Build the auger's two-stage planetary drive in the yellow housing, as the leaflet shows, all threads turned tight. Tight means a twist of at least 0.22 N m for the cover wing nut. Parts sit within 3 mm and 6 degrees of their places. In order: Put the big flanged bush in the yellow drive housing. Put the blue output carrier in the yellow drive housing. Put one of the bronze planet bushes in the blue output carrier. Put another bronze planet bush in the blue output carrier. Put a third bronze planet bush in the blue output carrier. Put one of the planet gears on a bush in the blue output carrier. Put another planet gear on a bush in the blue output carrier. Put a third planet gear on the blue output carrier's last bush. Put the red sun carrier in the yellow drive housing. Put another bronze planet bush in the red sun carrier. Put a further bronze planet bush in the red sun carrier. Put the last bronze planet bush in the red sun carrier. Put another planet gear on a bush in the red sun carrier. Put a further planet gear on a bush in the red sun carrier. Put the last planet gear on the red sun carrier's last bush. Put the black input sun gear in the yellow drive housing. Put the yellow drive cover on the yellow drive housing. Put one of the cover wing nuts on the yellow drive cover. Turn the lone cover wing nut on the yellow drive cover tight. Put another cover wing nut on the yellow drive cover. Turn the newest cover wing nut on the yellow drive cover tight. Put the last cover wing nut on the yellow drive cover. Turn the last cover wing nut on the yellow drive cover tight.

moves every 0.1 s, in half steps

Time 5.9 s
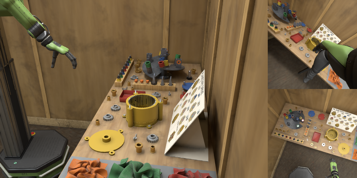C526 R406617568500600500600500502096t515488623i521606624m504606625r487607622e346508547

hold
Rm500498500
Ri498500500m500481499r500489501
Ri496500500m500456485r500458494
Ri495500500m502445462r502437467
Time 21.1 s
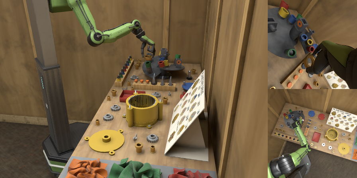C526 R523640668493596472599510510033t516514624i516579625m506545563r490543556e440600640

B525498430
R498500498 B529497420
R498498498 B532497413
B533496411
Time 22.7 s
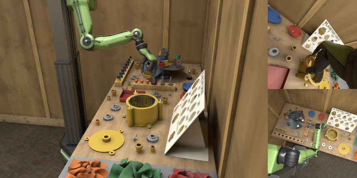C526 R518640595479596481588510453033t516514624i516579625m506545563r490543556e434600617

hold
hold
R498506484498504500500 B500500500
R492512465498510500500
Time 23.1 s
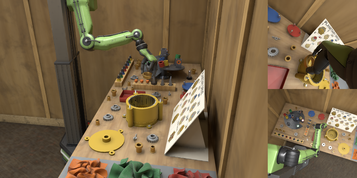C526 R518641593479596481587509451033t516514624i516579625m506545563r490543556e433600617

R488522440496518498500
R484528421494522497500
R477530408494524497500
R472526404493524495500
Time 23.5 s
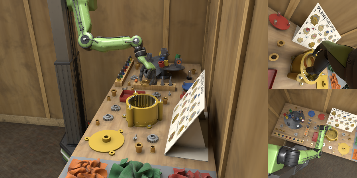C526 R514647576478596481578506438033t516514624i516579625m506545563r490543556e433597611

R470520407493524495500
R470514418493522495500
R476506436495516495500
R481504457496510498500
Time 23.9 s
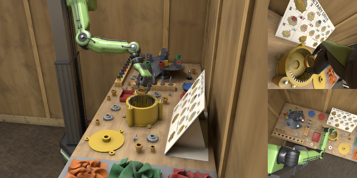C526 R509650560478596481569501427033t516514624i516579625m506545563r490543556e431593604

R491500479498506498500
hold
hold
hold
R500498500
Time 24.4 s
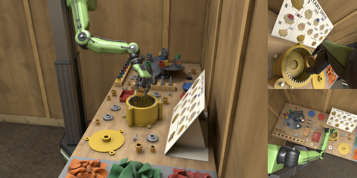C526 R508650559478596481567500426033t516514624i516579625m506545563r490543556e430592603

hold
R500498500
hold
R500500500500498500500t501527494
R500514500500494500500
R502530498500490500500
R504546497500484500500
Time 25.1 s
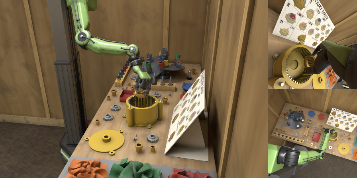C526 R509654558479596480570500429033t516514624i516579625m506545563r490543556e431592604

R505556495500480500500
R502558498500480500500
R500554500500482500500
R500554502500484500500
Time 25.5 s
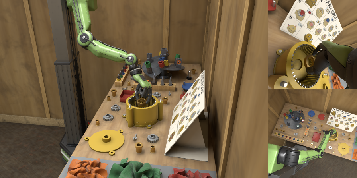C526 R509666557482596477579500439033t516514624i516579625m506545563r490543556e433594607

R500552502500486500500
R500548502500488500500
R500542502500490498500
R500532500500492498500
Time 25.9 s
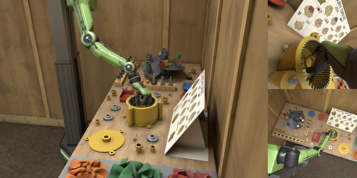C526 R510676557484596475585500447033t516514624i516579625m506545563r490543556e437595610

R500524500500494500500
R500512500
hold
hold
